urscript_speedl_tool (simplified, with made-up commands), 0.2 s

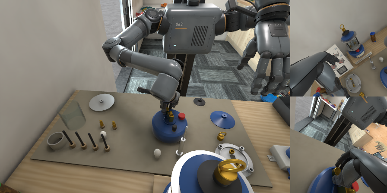R 90 471 449, 0 100 0, 49 1 87, 27, tips 17 25 124, 25 68 125, 6 68 124, -13 40 66. L 284 222 329, 0 100 0, 8 0 100, 96, tips 17 13 122, 29 -106 123, 6 -107 125, -18 -107 121. Base. Camera 562, -1 66 75, 100 2 0

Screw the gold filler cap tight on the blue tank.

right: speedl(in_tool([0.003, -0.003, 0.000, -0.01, 0.00, -0.02]), a=5)
right: rq_move(199)
right: set_thumb([0.000, -0.007, 0.000])
right: set_index([-0.003, -0.019, 0.000])
right: set_middle([0.000, -0.022, 0.000])
right: set_ring([0.000, 0.000, 0.000])
left: speedl(in_tool([0.000, 0.000, 0.000, 0.00, 0.00, 0.00]), a=5)
left: rq_move(0)
left: set_thumb([0.000, 0.000, 0.000])
left: set_index([0.000, 0.000, 0.000])
left: set_middle([0.000, 0.000, 0.000])
left: set_ring([0.000, 0.000, 0.000])
set_base([0.000, 0.000, 0.00])
